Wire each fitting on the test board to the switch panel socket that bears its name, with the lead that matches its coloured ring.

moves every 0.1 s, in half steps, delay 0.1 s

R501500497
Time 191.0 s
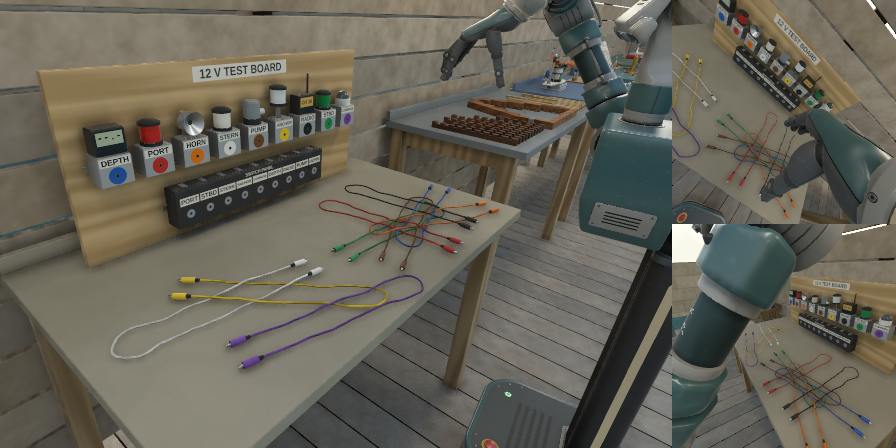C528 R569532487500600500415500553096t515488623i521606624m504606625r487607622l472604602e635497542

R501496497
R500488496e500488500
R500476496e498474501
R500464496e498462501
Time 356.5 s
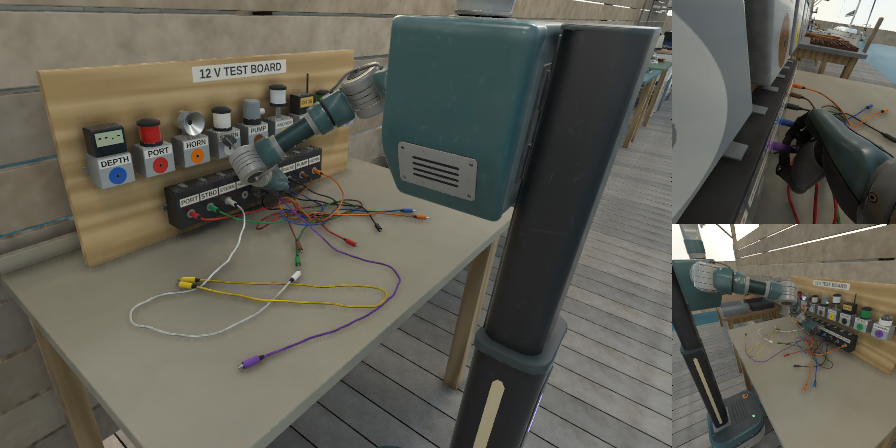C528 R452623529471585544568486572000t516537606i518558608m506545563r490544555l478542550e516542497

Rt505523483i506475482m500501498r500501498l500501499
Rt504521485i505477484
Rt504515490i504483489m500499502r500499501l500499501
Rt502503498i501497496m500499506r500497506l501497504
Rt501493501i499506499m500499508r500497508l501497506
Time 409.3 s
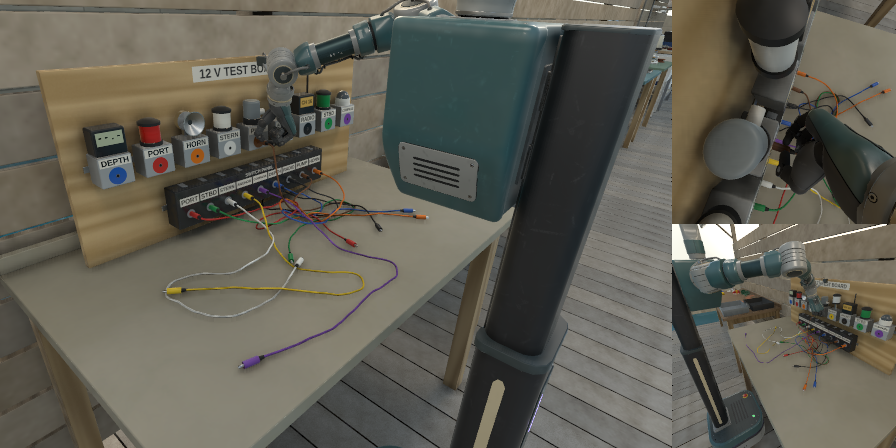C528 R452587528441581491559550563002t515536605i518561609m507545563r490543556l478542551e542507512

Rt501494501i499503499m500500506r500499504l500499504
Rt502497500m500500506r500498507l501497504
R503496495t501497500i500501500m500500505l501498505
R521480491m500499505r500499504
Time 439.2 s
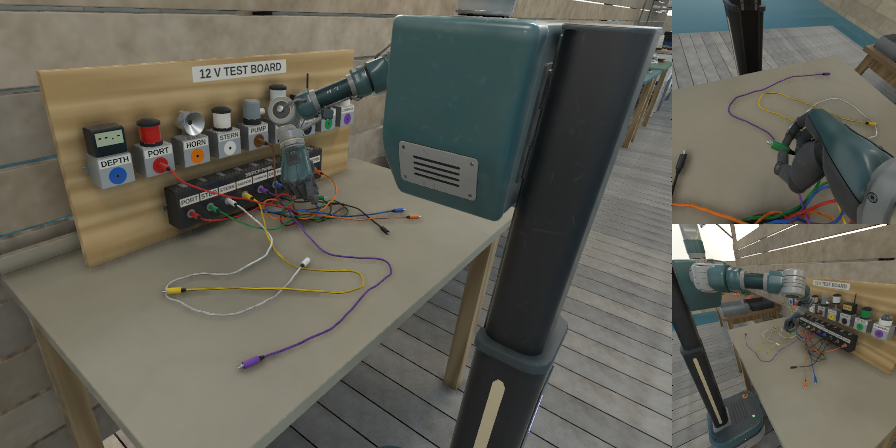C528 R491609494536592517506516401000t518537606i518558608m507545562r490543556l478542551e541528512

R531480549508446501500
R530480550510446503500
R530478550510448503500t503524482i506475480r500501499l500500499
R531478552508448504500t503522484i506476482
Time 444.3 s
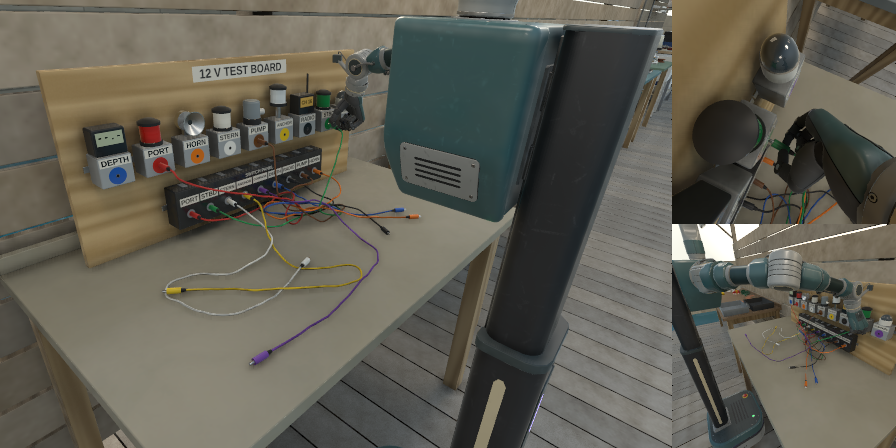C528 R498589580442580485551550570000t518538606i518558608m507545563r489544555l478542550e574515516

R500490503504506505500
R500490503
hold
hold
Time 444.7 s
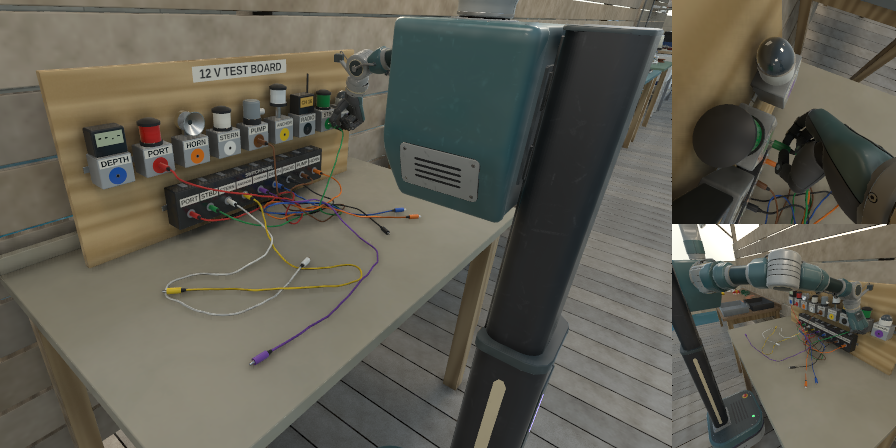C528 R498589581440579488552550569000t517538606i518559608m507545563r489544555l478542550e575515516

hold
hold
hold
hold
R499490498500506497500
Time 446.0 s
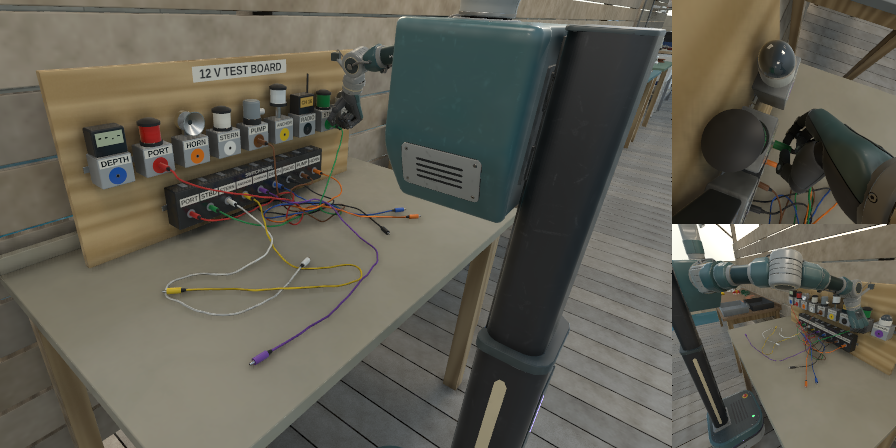C528 R497588582442581490557549566000t516539606i518560608m507545563r489544555l478542550e571515516

R475486507t507526477i508470475
hold
hold
hold
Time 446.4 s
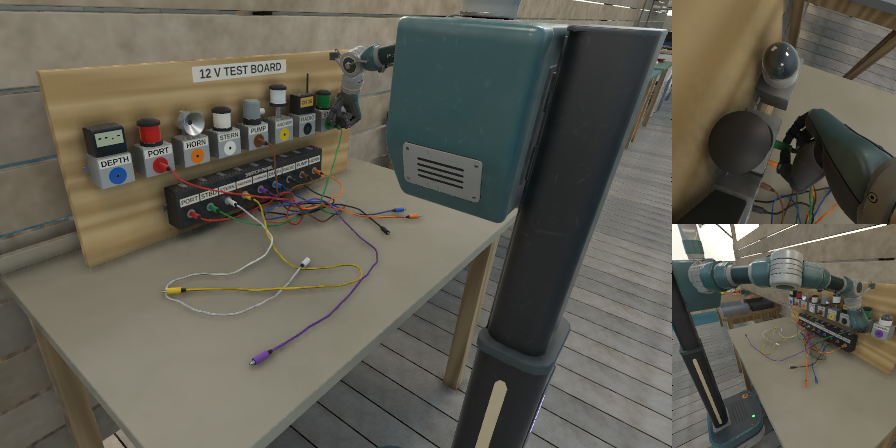C528 R496588582442581490558549565000t516540605i518561608m507545563r489544555l478542550e569515517

hold
R487490500
R496490498
R502492496
R506494495
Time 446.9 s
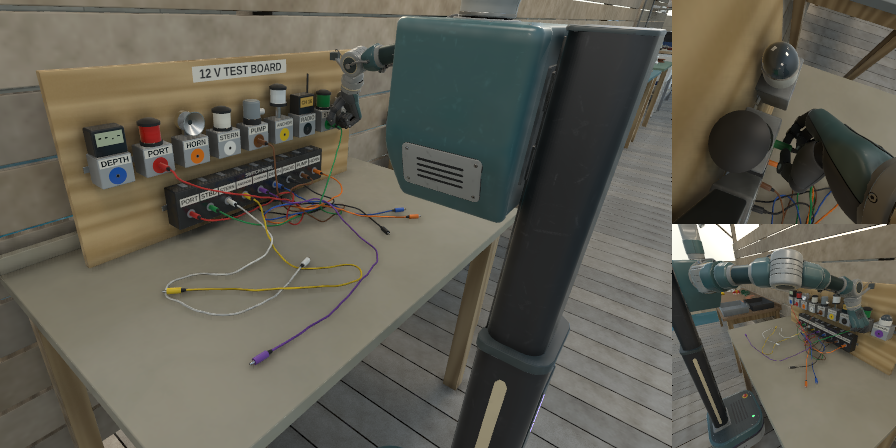C528 R496588582442581490557549566000t516540605i518561608m507545563r489544555l478542550e570515517

hold
R503494495
hold
R502494496
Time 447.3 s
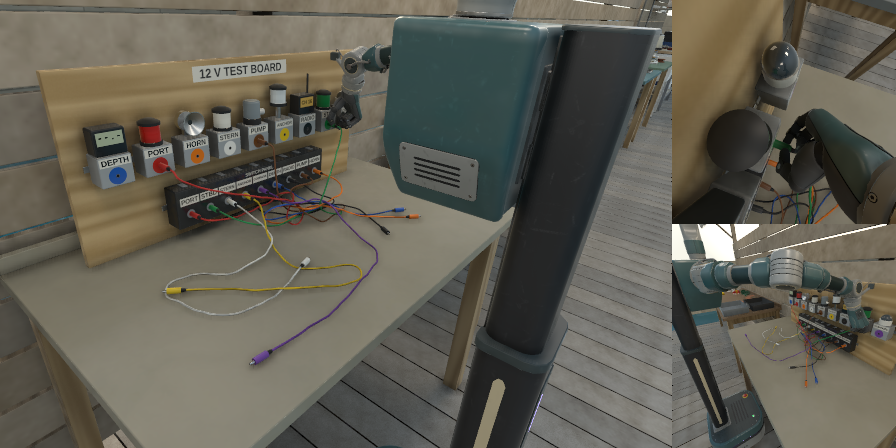C528 R496588582441580490556549566000t517540605i518561608m507545563r489544555l478542550e572515517

Rt504521484i506475483
Rt501508495i502490495
Rt500499500i500501500
hold
R502496496500500500500t500499499i500502499
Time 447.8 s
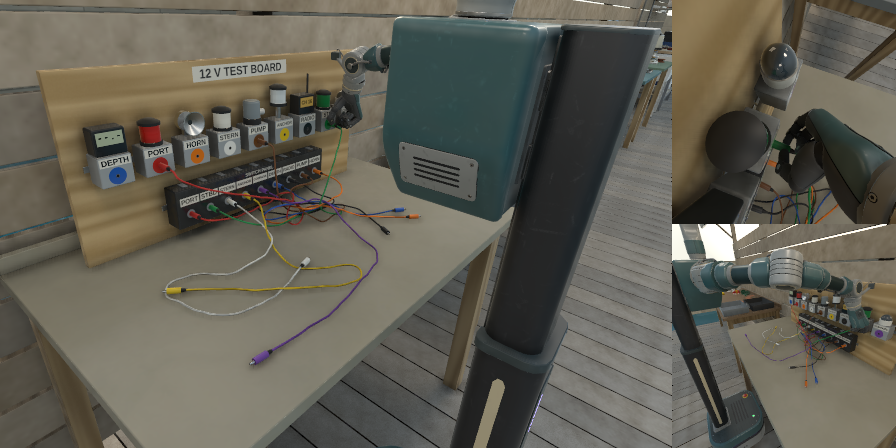C528 R496587582441580490556550566000t517538606i518560609m507545563r489544555l478542550e572514516

Rt500498499i500502499
Rt500492500i499506500m500499502r500499501l500499501
Rt500491502i499505500m500499505r501496503l501497503
Rt500494501i500501500m500498507r500499504l501499504
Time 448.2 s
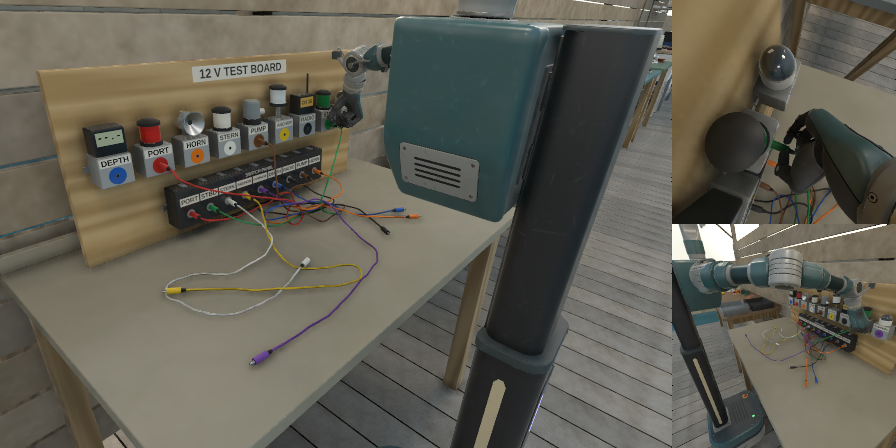C528 R497587582441580490556550566004t517535605i518564608m507545563r489543556l478542551e572514516

Rm500499507r500501506l500500505
R503496495t500496500i500501500m500500506r500499506l501499505e499494498
R519482492r500499504l500500503
R539466485r500499503l501500502
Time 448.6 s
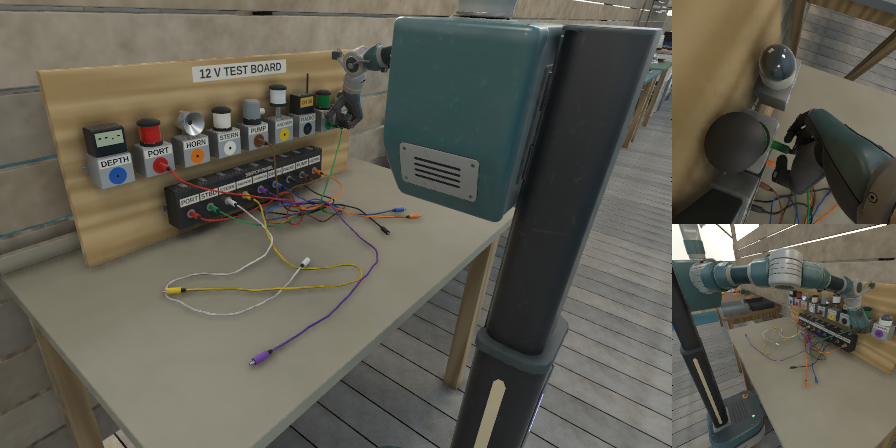C528 R497587582441580490556550566011t517529606i518566608m507543572r490542562l478540557e572514516

R562460466500502500500r500500502l501500502
R578460447502506499500m500500501
R580470427505514496500
R570482414506520495500
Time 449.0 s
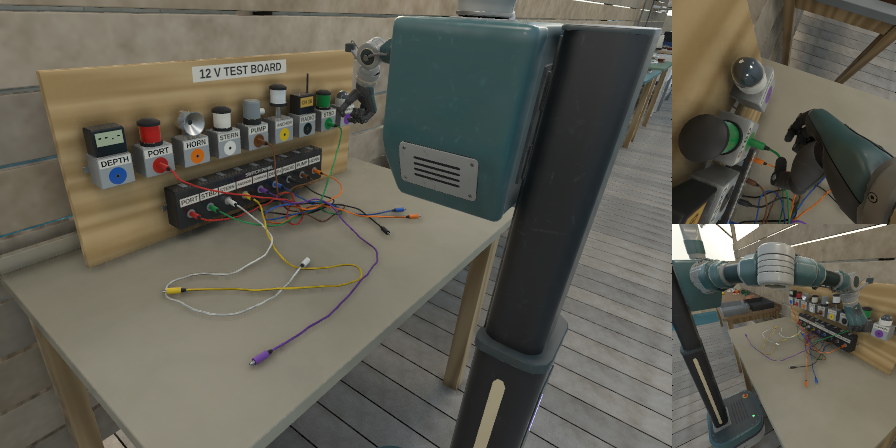C528 R509580576441580492558549565015t517526607i517568608m507543574r490541565l479539559e588512514

R550496402507526492500
R528508394508528491500
R500522390508528491500
R479532392505528491500
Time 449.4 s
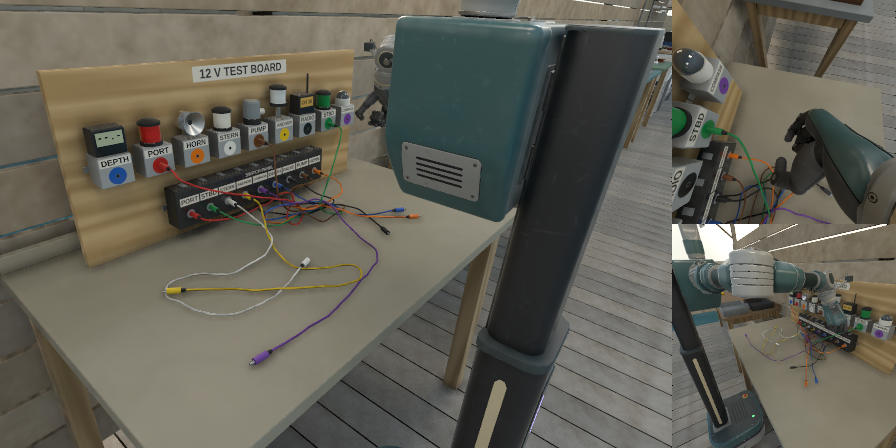C528 R520579558445583506570543557015t517526607i517568608m507543574r490541566l479539559e604515508

R465538395505530491500
R459540397507530489500
R457540397504528489500
R457538397504528489500
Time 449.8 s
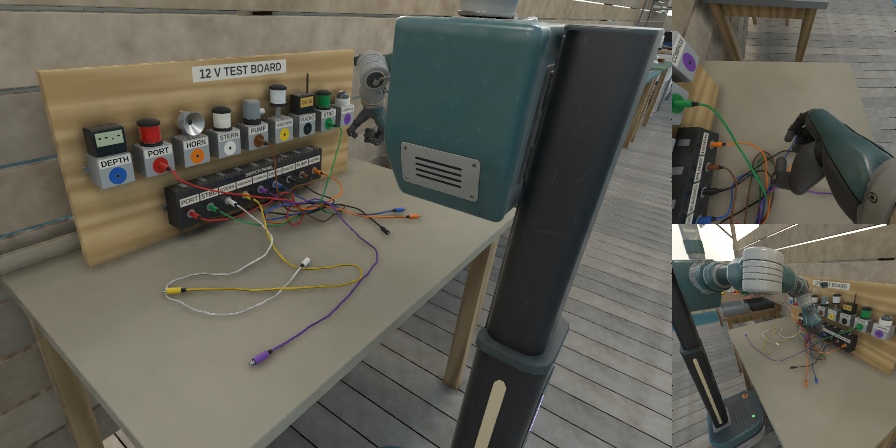C528 R515586536453585522584535542015t517526607i517568608m507543574r490541566l479539559e593514512

R458538398504528489500
R458538398504530489500e367508513
R456538399503530490500e364508502
R456538399503528490500e366512491
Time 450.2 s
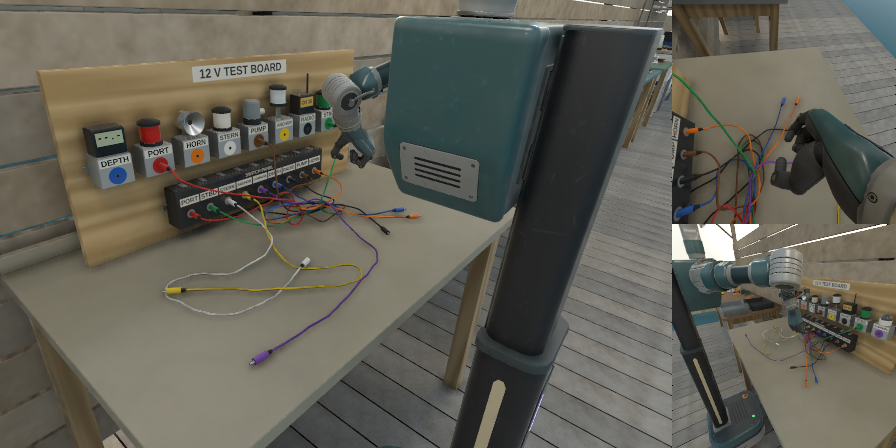C528 R507594516466588534593526525015t517526607i517568608m507543574r490541566l479539559e567515517

R459538400501528489500
R459538400501530489500
R458540401501530489500
R458538401500528490500
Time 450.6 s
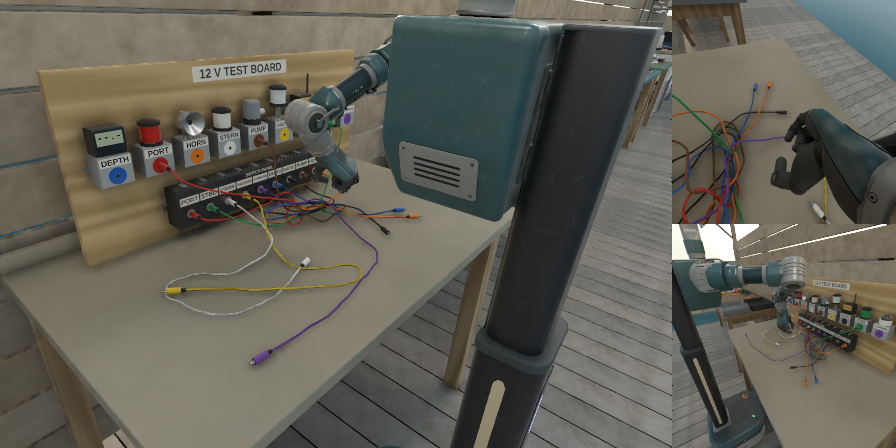C528 R499602495481589542598518505015t517526607i517568608m507543574r490541566l479539559e539520512

R459540403500528490500
R458544405499528488500
R458552408499528488500
R462558413499528488500
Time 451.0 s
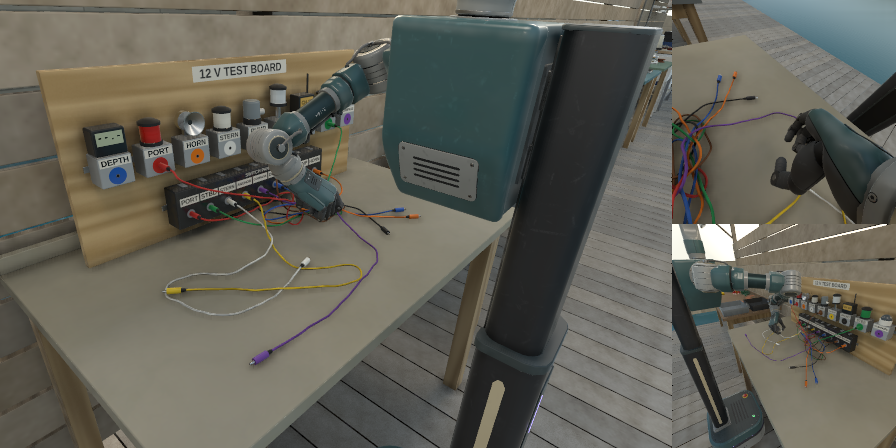C528 R490611475498589545598510485015t517526607i517568608m507543574r490541566l479539559e519532501

R469562425497524490500
R475558439497522492500
R481546456498516494500
R486532470499510496500
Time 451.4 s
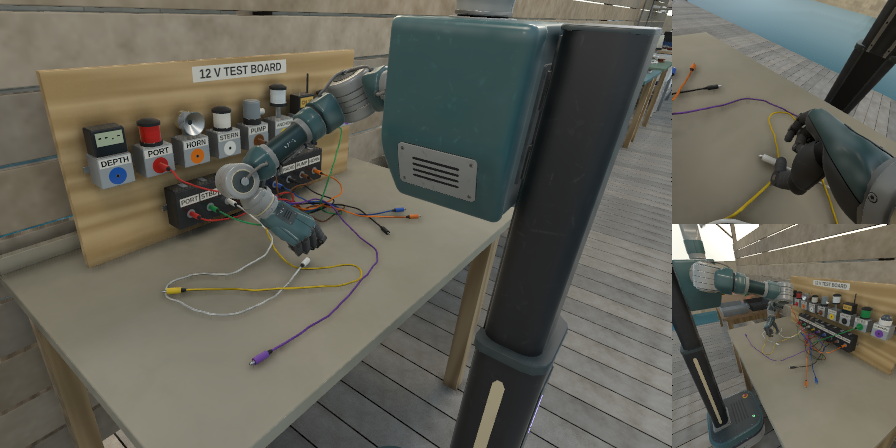C528 R484624459513589543594502466015t517526607i517568608m507543574r490541566l479539559e508545488

R495516484499506498500
hold
R500500500
hold
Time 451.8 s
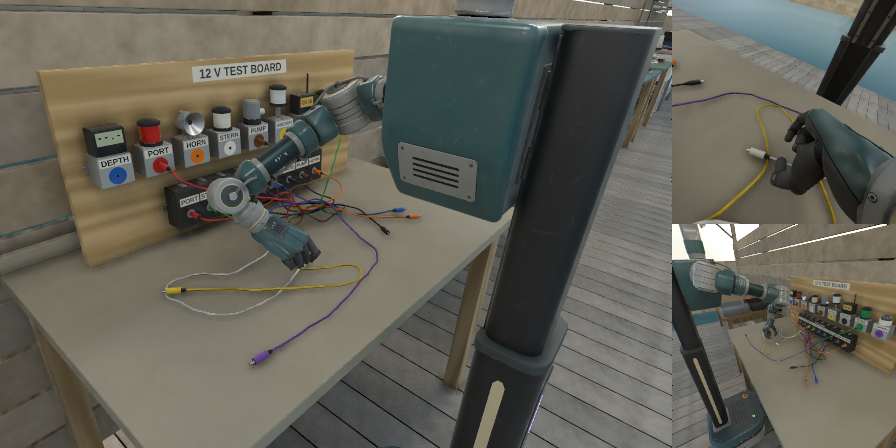C528 R483628455518589541592500461015t517526607i517568608m507543574r490541566l479539559e506549484

R500500500t500501500i500499500
R505504509501498502500t500503499i500496499m500500499
R506510521t500502500i500499500m499500500
R509516531500498500500t501504499i501496499m500500499l500500499
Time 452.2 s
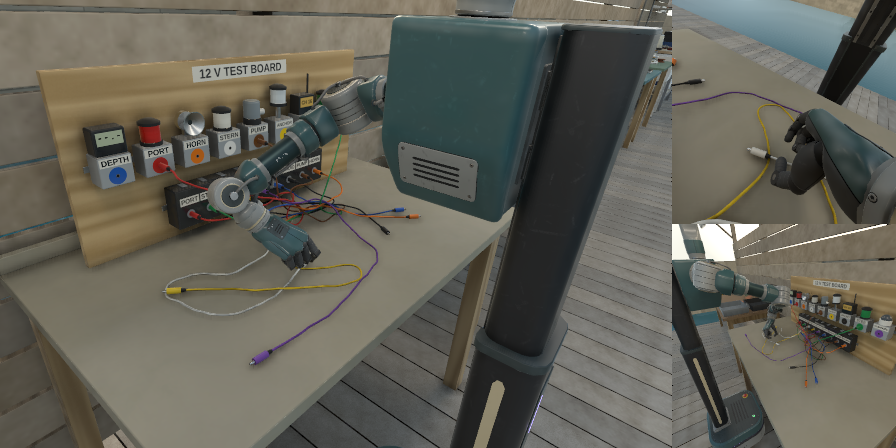C528 R483629456517589542592500462013t517527606i517566608m507543574r490541566l479539559e506549484

R510520533500498500500t500500501i500501500m500500501l500499500
R509526531500496500500t500499500l500500501
R509530524l500500501
R506530513500498500500
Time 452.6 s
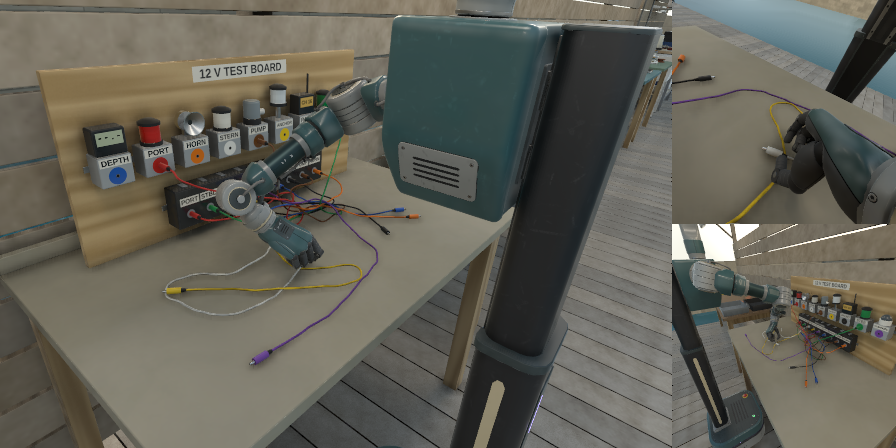C528 R484633464516589542593500464011t517528607i518566608m506543574r490541566l479539560e509550486

R502526503501498502500
R500520497
R500516497
hold
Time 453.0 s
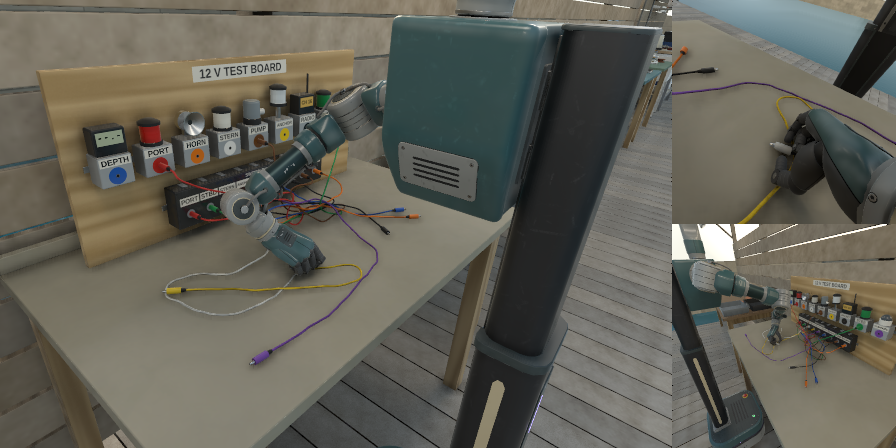C528 R485639466515589542594501465012t517528606i517566608m506543575r490541566l478539560e509552485

hold
Rt500503500i500497500
Rt500505500i500495500
hold
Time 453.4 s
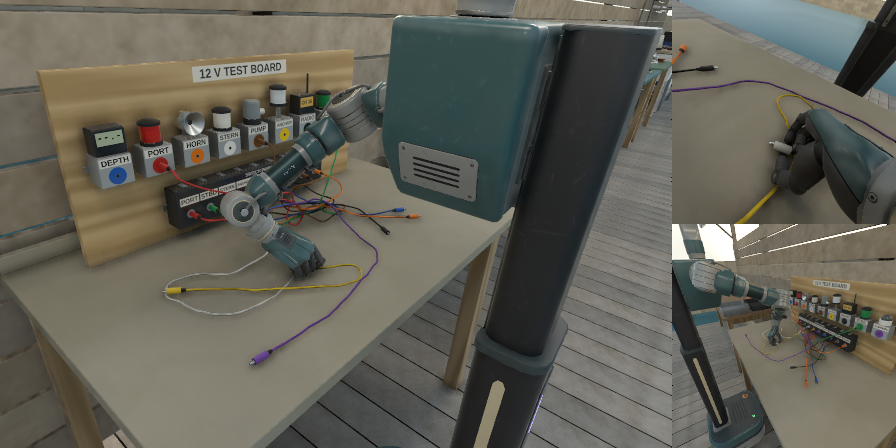C528 R485640466515589542594501465012t517528606i518566608m506543575r490541566l478539560e509553485

Ri501495500
Ri501495500
Rt500501500i500495500
Rt500502500i500495500
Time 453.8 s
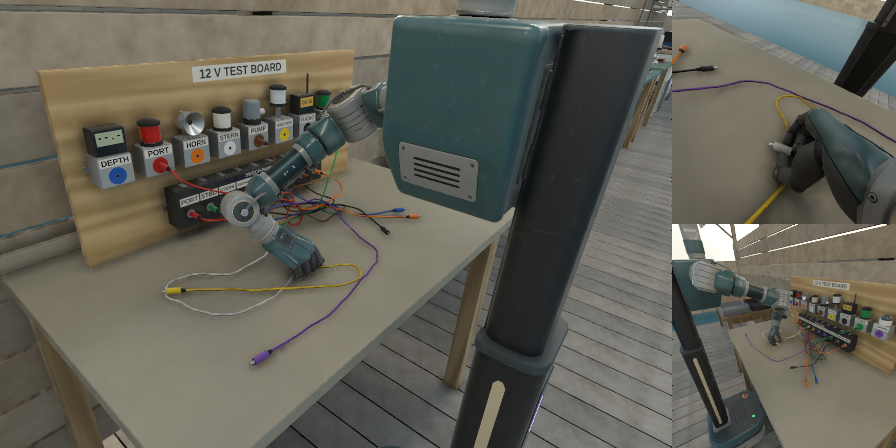C528 R485640465515589542594500465005t517532606i518562608m506543575r490541566l478539560e509553485

Rt500503500i500494499
Rt500503500i500499499
Rt500500499i500497498m500500499
Rt501504497i501493496m500500497r500500498l501500498
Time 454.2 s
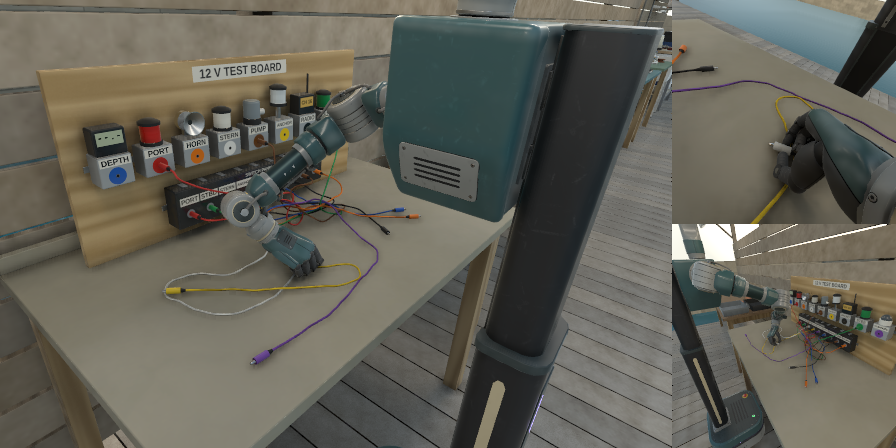C528 R485640465515589542594500465002t517534607i518559608m506543575r490541566l478539560e509553485

Rt501508495i502489495r500500497
Rt501510495i502489494m500500497l501500497
Ri502490495m500500497r500500497
Rm500500497r500500497l501501497
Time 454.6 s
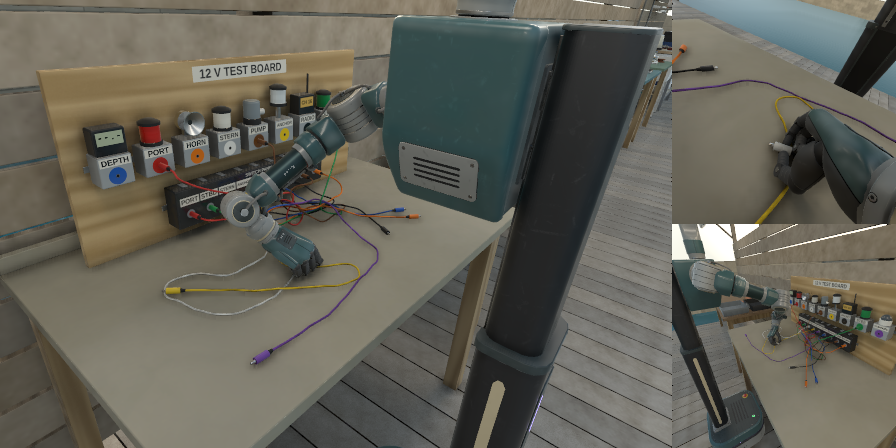C528 R485640466515589542594500465000t517535605i518557607m506543571r490540563l479539558e509553485

Ri502490495m500500497
Rm500500497r500500497l500500498
Ri502489495m500500497l500500498
hold
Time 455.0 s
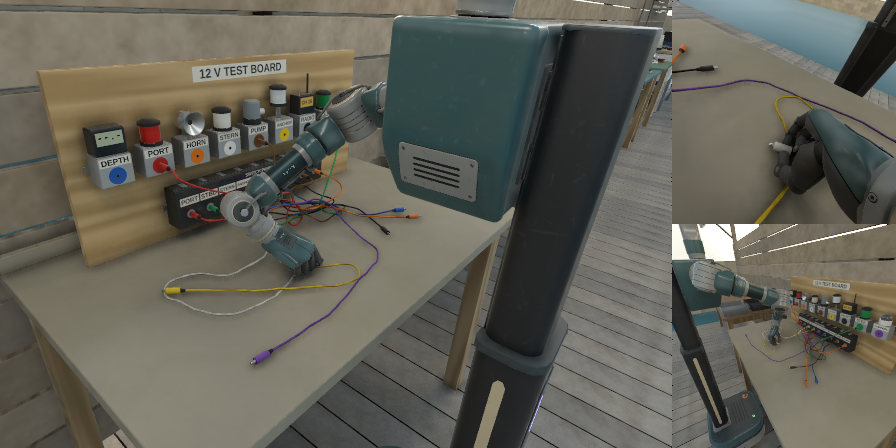C528 R485640465515589542594500465000t517536605i519558607m507543567r490540560l479540555e509553485

Rt501510496m500500497r500501498l500501498
hold
Rt502514493i502486492m500501498
R500496500t504523485i504478484m500501500r500502499l500501500
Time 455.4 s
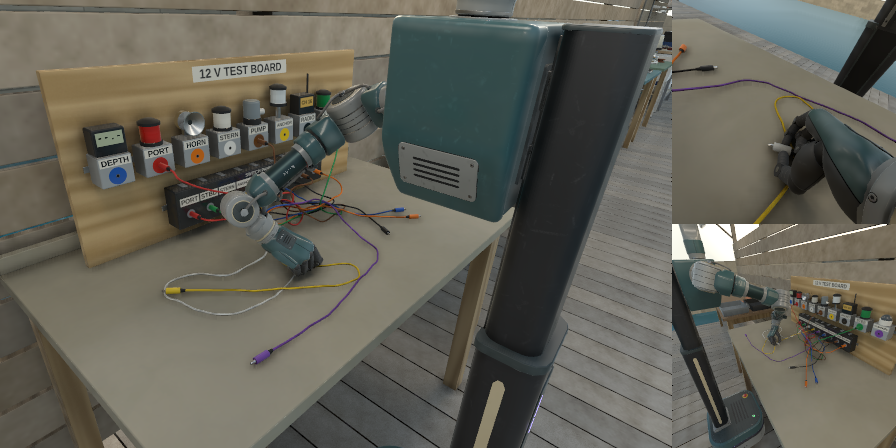C528 R485640465515589542594501465000t517535606i520557608m507543564r490541558l478540552e509553485

R502486499t505529478i506473477l500501499
R500466497t505530477m500501500
R500444497501494502500i507472476
R500422500502480509500r499500499
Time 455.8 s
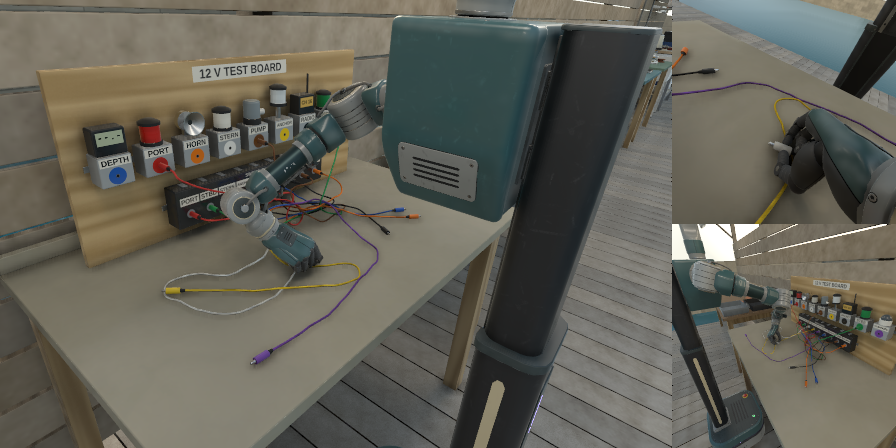C528 R485637466515589542594501465000t518537606i518557608m507545564r490543557l478541551e510551486

R500410503501464514500m500500499
R491408512502456519500e507420535
R482416522500454520500e509418531
R470424534498454520500e519428531
